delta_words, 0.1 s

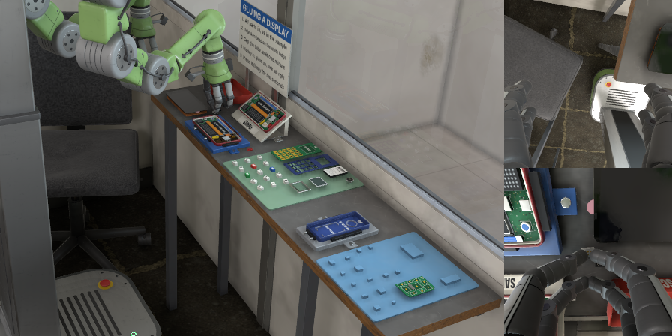R -46 939 2010, 15 99 8, -47 0 88, 1, tips 18 -7 146, 18 10 146, -18 5 145, -18 -5 145. L -294 883 2172, 0 100 0, 57 0 -82, 126, tips 18 74 147, 18 -74 147, -18 -74 147, -18 74 147. Base. Camera 961, 2 49 87, 100 -5 0

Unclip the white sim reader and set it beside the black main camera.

R down 2 tipaway 0 close 1t500510495i500484492m500486493r500514493 L right 0 B500500500
